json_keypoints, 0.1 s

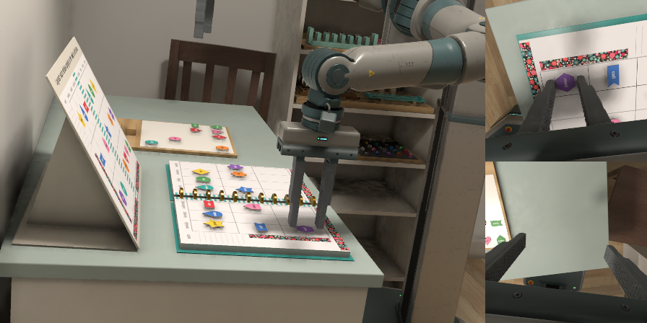R 625 -17 231, 0 0 -100, 0 -100 0, 128. L 279 832 36, 0 0 -100, 97 25 0, 37. Base. Camera 300 2033 478, 8 -96 -28, -99 -12 11
{"right": {"points": [624.8, -16.4, 351.4, 624.5, 57.4, 231.3, 624.5, -90.6, 231.6]}, "left": {"points": [279.2, 832.1, 156.1, 306.7, 839.1, 36.1, 251.9, 825.1, 36.1]}, "base": [0.0, 0.0, 0.000]}

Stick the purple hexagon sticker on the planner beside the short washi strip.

{"right": {"points": [624.8, -16.4, 351.4, 624.7, 57.5, 231.3, 624.6, -90.5, 231.4]}, "left": {"points": [279.2, 832.9, 158.6, 292.1, 836.1, 38.6, 266.4, 829.5, 38.6]}}
